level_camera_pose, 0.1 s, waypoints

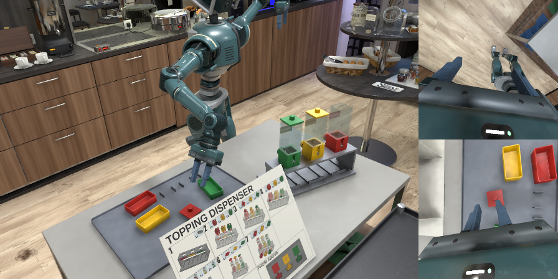R -78 696 919, -32 85 -41, -79 -1 61, 33. L 375 401 1904, 0 100 0, -42 0 -91, 110. Base. Camera 831, -3 50 86, 100 6 0
R480674480468585459421499561033 L594600726500600500458500409110 B500500500

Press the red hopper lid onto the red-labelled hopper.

R473683477467585459421499562033
